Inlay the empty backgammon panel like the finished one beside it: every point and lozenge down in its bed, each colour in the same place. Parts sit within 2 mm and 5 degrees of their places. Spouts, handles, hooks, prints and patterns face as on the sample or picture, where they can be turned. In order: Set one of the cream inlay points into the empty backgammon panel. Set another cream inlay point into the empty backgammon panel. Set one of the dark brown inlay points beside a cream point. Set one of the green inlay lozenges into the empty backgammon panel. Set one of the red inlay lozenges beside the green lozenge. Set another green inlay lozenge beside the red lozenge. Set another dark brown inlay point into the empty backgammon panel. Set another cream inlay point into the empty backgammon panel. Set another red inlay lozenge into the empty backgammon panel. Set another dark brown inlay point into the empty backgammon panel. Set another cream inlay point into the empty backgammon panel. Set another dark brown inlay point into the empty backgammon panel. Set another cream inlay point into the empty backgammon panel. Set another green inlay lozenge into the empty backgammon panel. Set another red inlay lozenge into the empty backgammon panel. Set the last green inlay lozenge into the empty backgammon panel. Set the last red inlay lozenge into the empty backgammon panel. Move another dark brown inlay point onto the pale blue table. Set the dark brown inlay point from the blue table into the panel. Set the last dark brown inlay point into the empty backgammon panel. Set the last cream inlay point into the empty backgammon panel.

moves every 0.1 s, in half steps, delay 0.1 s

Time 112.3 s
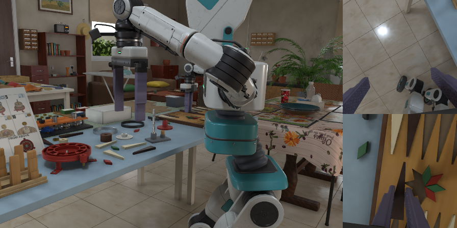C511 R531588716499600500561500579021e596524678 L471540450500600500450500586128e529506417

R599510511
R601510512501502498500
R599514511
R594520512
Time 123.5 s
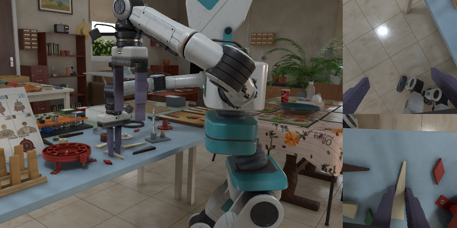C511 R443604553500600500429500429021e483535616 L471540450500600500450500586128e529506417

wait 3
R500480500500506500500
R499456502500512500500
R499430510500520500500
R502418523501530498500
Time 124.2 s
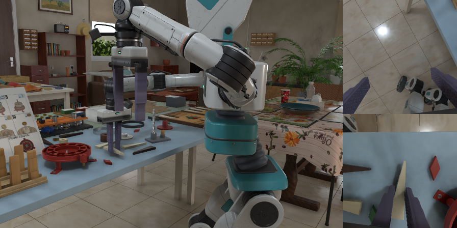C511 R443595554499600500423500436021e483531617 L471540450500600500450500586128e529506417

R503432555501538498500e505464547
R505456585500542500500e514478577
R508480602500544500500e522492590
R513494608501544498500e530500592
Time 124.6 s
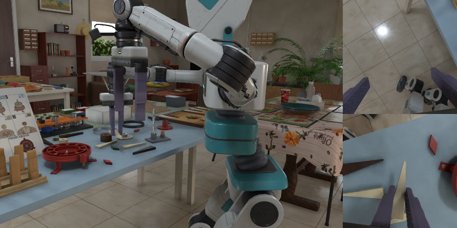C511 R443585567499600500409499458021e485526627 L471540450500600500450500586128e530506417

R517500609501544498500e536502591
R519500607501544498500
R524500607501544498500
R526500605501544498500
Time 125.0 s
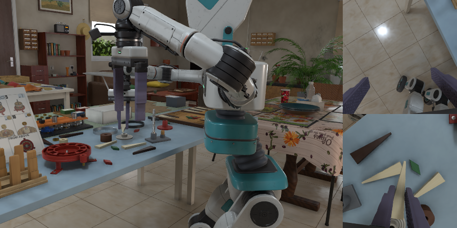C511 R448585591500600500400500491021e493527648 L471540450500600500450500586128e530506417

R531500604501544498500
R535502604501544498500
R539500603502544501500
R544500602502544501500e576494563
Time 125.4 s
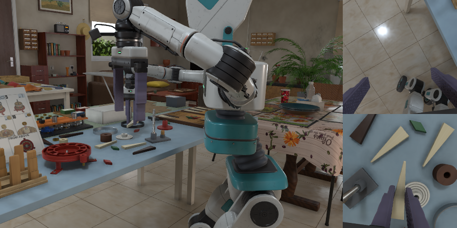C511 R456585617499600500404499530021e511528669 L471540450500600500450500586128e530506417

R549500599501544498500e581490558
R552500594501544498500
R557500593501544498500
R562500590501544498500
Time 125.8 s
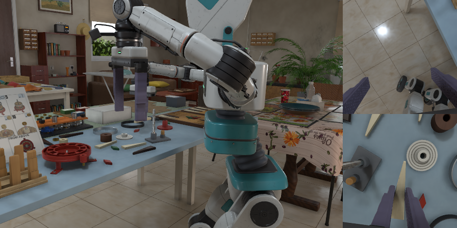C511 R466585636499600500417500556021e525527678 L471540450500600500450500586128e530506417

R565500587501544498500
R570500584501544498500
R573500581500544500500
R576500578500544500500
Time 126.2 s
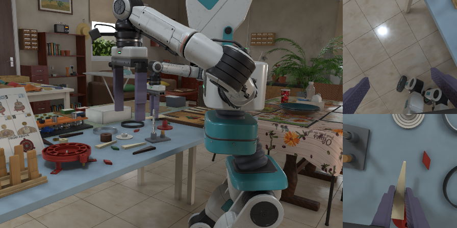C511 R481585655500600500441500581021e546527685 L471540450500600500450500586128e530506417

R581500575501544498500
R584500572501544498500
R587500566501544498500
R588500562501544498500e601496481
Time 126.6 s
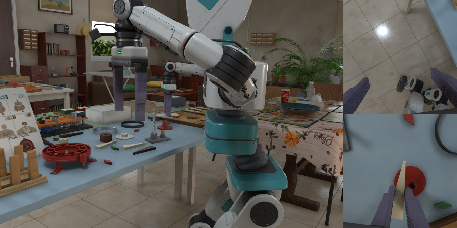C511 R501585673500600500476500597021e576524685 L471540450500600500450500586128e530506417

R591500559501544498500e597502473
R594500556501544498500e593500466
R595502552501544498500e593498460
R597504548501544498500e588498454
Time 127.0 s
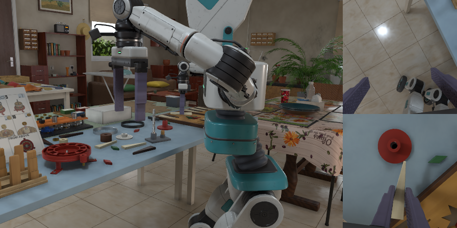C511 R522585685500600500510500600021e597524677 L471540450500600500450500586128e530506417

R599510547501546498500e581500450
R598516544501544498500
R593528537500544500500
R587538531500544500500
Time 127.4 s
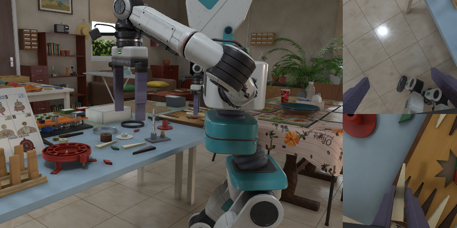C511 R541588694500600500539501592020e610524669 L471540450500600500450500586128e530506417

R562544522502536499500
R536544512502526499500e515510483
R515532506500516500500
R505518504500508500500
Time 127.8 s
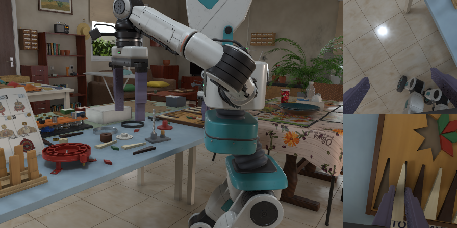C511 R553597698500600500561500580020e618525661 L471540450500600500450500586128e530506417

R500508500
hold
R500500500
hold
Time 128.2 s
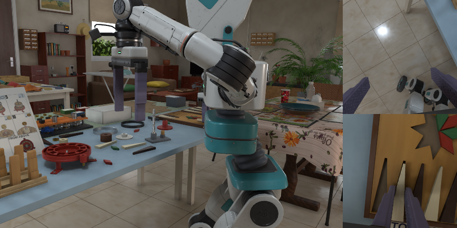C511 R553599698500600500562500578020e618525660 L471540450500600500450500586128e530506417

R500500500
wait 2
R495498503
R493498504
R495500503
